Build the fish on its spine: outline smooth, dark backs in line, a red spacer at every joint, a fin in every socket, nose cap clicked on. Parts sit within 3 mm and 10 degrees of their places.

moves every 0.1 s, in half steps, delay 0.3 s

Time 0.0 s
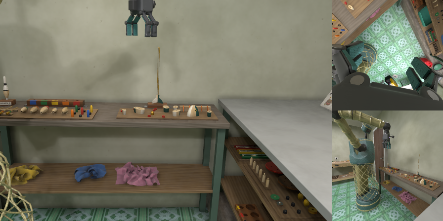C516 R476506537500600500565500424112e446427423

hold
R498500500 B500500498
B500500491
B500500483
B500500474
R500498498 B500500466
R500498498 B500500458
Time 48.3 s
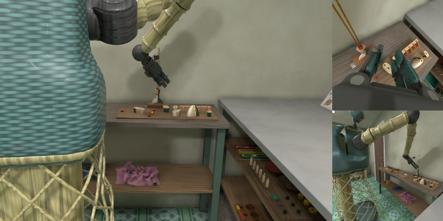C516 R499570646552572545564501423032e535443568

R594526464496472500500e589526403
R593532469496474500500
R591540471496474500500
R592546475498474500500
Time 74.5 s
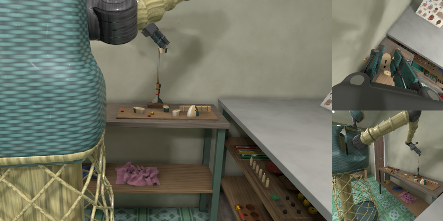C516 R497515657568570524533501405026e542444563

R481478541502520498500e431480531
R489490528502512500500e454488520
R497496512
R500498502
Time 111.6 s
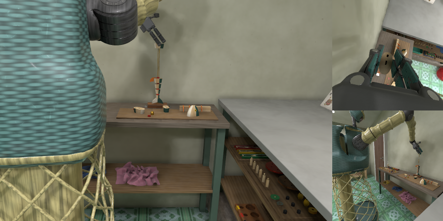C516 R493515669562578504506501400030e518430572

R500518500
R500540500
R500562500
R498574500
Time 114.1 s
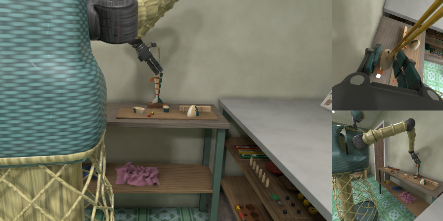C516 R489556669562578504505501400043e513449584

R508500451500470500500
R526506448500466498493
R534510449502464498500
R537512453502464498495
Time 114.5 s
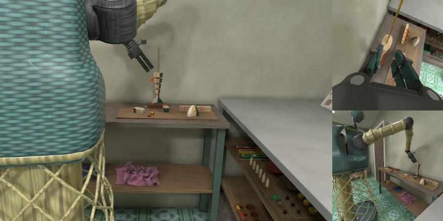C516 R477552664562578509514501401032e510443582

R539518459500464498500
R546522464500464498497
R547528470500464498500
R546530478500466498500e567516458
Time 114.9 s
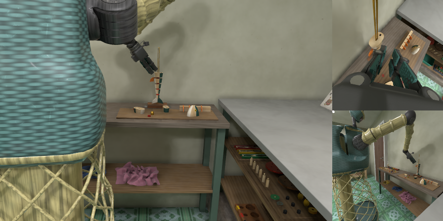C516 R483554652558577528542502409017e523438573

R546536482502466498500
R549540488502464500500
R549542492502464500500
R549542490502464498500
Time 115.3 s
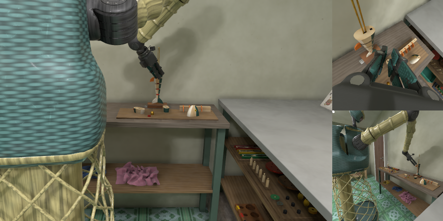C516 R493560646549576543566501424014e537439564

R549542490502464498500
R549542490502464500500e568538443
R551542490502464500500e565540442
R551542490502464500500e561540440
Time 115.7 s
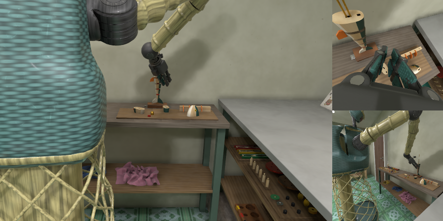C516 R504570643536575556584501445014e551445554

R549542492502464500500
R549542490504464500500
R547538490504466500500
R543536489502468500500
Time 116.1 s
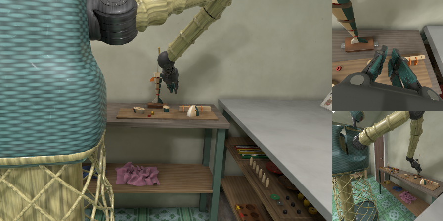C516 R515579641519574565595501470014e565453542

R534526494502476500500
R520516496500486500500
R508508497500494500500
R500500500
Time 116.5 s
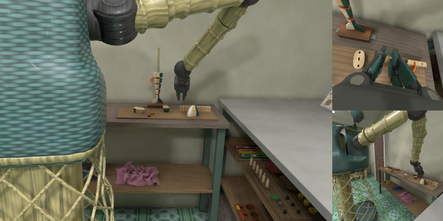C516 R526588639501572569600501496014e574462531

R500498500500500500500
hold
R498502500
R498512500
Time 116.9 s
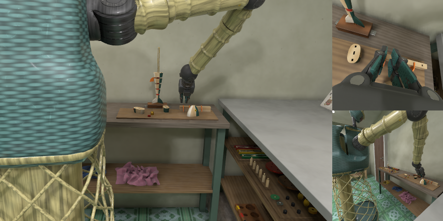C516 R528591639497572569600501503014e577464528

R498526500
R500536500e505536505
R500542500
R500534500
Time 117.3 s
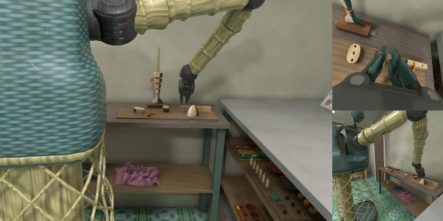C516 R529591639497572569600502503014e576465528

R498520500
R498508498
hold
hold
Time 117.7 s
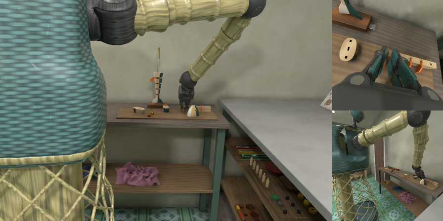C516 R529600639497572569600502503014e577472531

R498500500500500500486
hold
hold
hold
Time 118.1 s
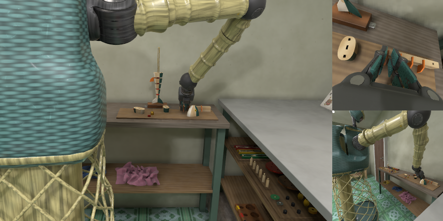C516 R529601639497572569600502503014e577473531

hold
hold
R500478498
R500458500
R498446500
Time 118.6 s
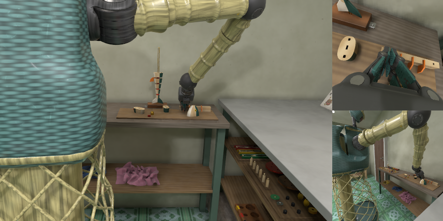C516 R529601639497572569600502503003e577473531

R496444502500498498500e497456488
R491446509500486498500
R486450516498474500500
R480454521498468500500
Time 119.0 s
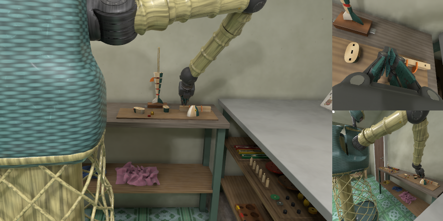C516 R528593639496572569600502504003e577467529

R479458523500466500500
R477460523500464500500
R479460523498462500500
R479462523498462500500
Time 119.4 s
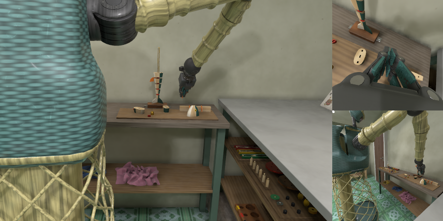C516 R526583642485572567598501520003e574456529

R477460523500462498500
R479460523500464498500
R481460523500464500500
R478460521498464500500
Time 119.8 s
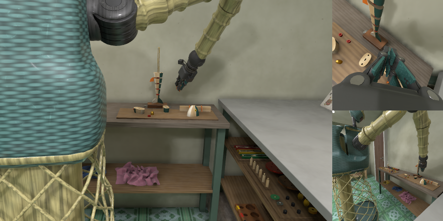C516 R521574648465573559587501550003e569448533

R478460521498464500500e473484529
R479462523500464500500
R479462523500464500500
R478462521500464500500
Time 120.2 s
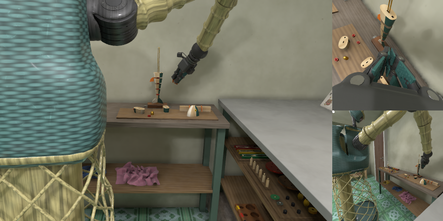C516 R516565653450573546569501572003e564443537

R478460521500462498500
R479462523500464498500
R477464525500464500500
R475470523498464500500
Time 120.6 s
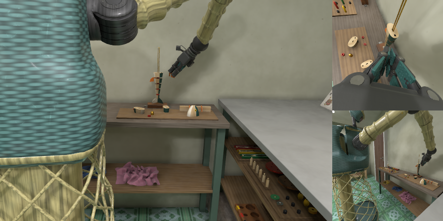C516 R512556658440573531547501588003e558441544

R475472527500464500500
R473474529500464500500
R473478527500466500500
R478484521500474498500
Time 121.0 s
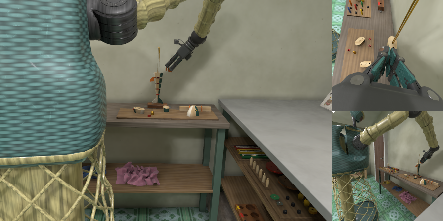C516 R507549663434574512520502598003e552443553

R484488514500482500500
R491492507500492500500
hold
hold
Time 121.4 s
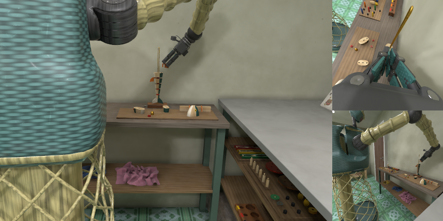C516 R503545668433574498499502600003e543446563

hold
R498516500
R498532502
R498540502
R498536500
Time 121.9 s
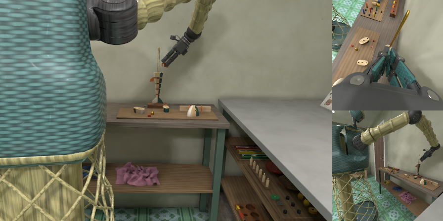C516 R502544669433574496495502600003e541447565

R498526498
R498518498
R498508498
hold
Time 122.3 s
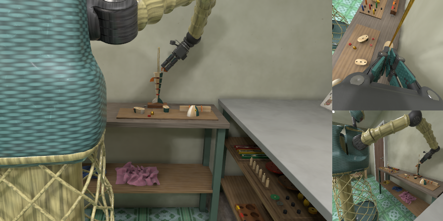C516 R502552670433574495495502600003e541451567

hold
R500508498
R500514498
R500518500
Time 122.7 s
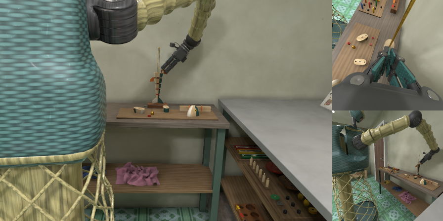C516 R502554670433574496496502600003e541453567

R500522500
R500524500
R500522500
hold
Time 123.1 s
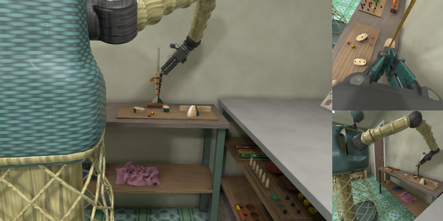C516 R502556670433574496495501600003e541454568

hold
R500506500
R500498500500500496510
R500498500500500498508
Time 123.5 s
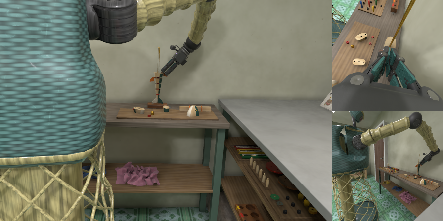C516 R502558670432573496496501600003e541456569

hold
hold
R498496498
hold
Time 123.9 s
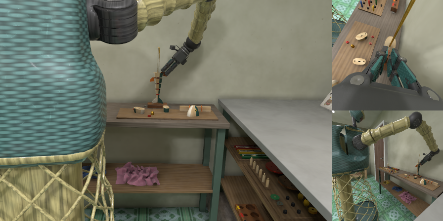C516 R502558670433574496496502600015e541455568

hold
hold
R516494500
R532486498500500498503e503494496
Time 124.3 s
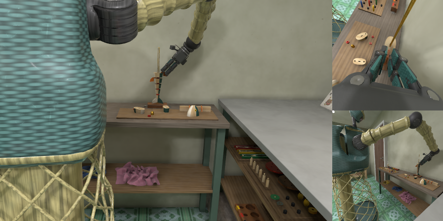C516 R502558670433574496496502600014e541455568

R532484484e512484482
R520488465502502500507e526476467
R501496439502506500500
R482504420500508498500
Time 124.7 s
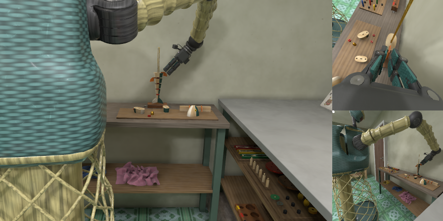C516 R507556669433575496496502600016e542454567

R468524417500508498500
R463546426500508498500
R462560434498508498500
R460564434498508498500
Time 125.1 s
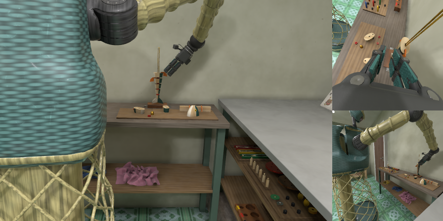C516 R506557655434575500501501600021e549447557

R460562434500508498500
R460560434500508498500
R460562436500508498500
R460564436500508498500
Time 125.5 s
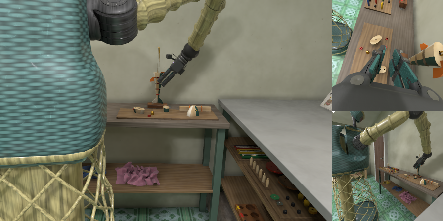C516 R497570640435576504507501600021e555446551

R460564436500508498500
R462562436500508498500
R465556442500508500500
R468548450500506500500
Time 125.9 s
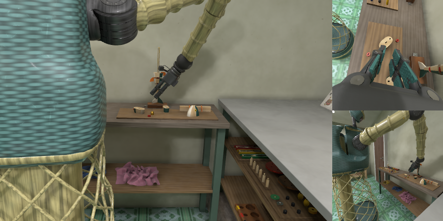C516 R488584626436577508514501599021e558450549

R478534464500504498500
R487522477
R492510487500502500500
hold
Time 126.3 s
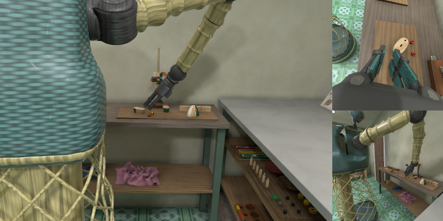C516 R481596614437577511519501598021e561456549

hold
hold
hold
hold
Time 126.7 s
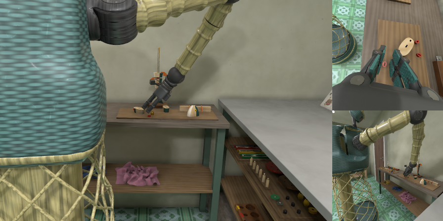C516 R480598612438577512520501598021e561458549

R498510500
R498522500e494512513
R500526500e495516513
R500520500e501518506
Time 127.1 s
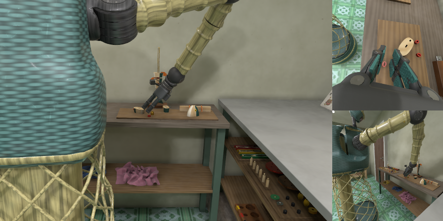C516 R480598612438577512520501598021e561458549

R498510498e502512502
Re502506500
hold
R500498500500500500479
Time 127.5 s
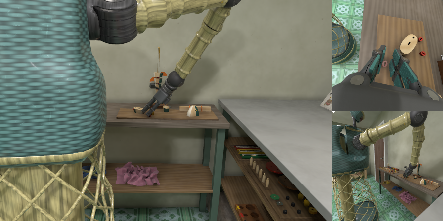C516 R480603612438577512520501598021e561461551

hold
hold
hold
hold
